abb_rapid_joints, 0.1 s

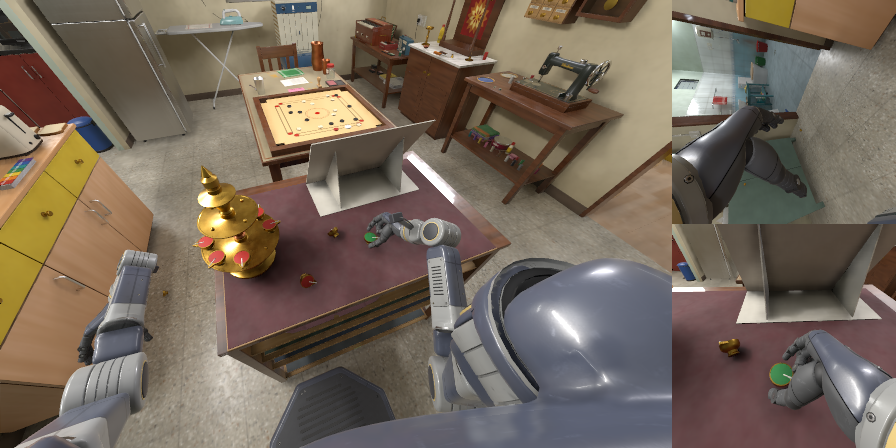R joints 91 11 -65 105 42 -71 9, 472 -279 862, 20 54 -82, 94 -35 0, 34, tips 15 14 125, 15 81 126, 6 44 74, -10 40 66, -21 39 60. L joints 27 46 -32 35 -22 -105 66, 431 468 762, -64 1 -77, -1 -100 0, 96, tips 15 12 123, 21 -106 124, 4 -106 125, -13 -107 122, -28 -104 102. Torso joints 581. Base. Head -20 50. Camera 106 -26 1438, 60 -22 -77, -34 -94 0
T_ROB_R: MoveAbsJ [90.6,10.9,-64.5,104.9,41.6,-70.5,9.2], vmax, fine, tool0;
T_ROB_R: g_MoveTo 33.6;
T_ROB_R: Set_thumb [14.6,13.5,124.7];
T_ROB_R: Set_index [14.7,80.6,125.6];
T_ROB_R: Set_middle [6.1,43.6,74.4];
T_ROB_R: Set_ring [-9.6,40.1,65.8];
T_ROB_R: Set_little [-21.3,39.0,59.7];
T_ROB_L: MoveAbsJ [27.4,45.8,-32.2,35.0,-21.8,-105.0,65.8], vmax, fine, tool0;
T_ROB_L: g_MoveTo 96.0;
T_ROB_L: Set_thumb [15.1,12.0,123.1];
T_ROB_L: Set_index [21.1,-105.7,124.2];
T_ROB_L: Set_middle [4.0,-106.2,125.3];
T_ROB_L: Set_ring [-12.5,-106.9,121.5];
T_ROB_L: Set_little [-28.1,-104.4,102.2];
Set_torso [580.8];
Set_base [0.0,0.0,0.0];
Set_head [-20.0,50.0];

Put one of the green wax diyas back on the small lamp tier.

T_ROB_R: MoveAbsJ [91.1,10.2,-64.6,104.8,41.3,-70.4,8.4], vmax, fine, tool0;
T_ROB_R: g_MoveTo 33.5;
T_ROB_R: Set_thumb [14.7,13.9,124.2];
T_ROB_R: Set_index [14.6,80.7,125.6];
T_ROB_R: Set_middle [6.9,43.5,74.0];
T_ROB_R: Set_little [-21.0,39.1,59.9];
T_ROB_L: MoveAbsJ [27.5,45.8,-32.2,35.1,-21.8,-105.0,65.8], vmax, fine, tool0;
Set_head [-19.9,50.0];
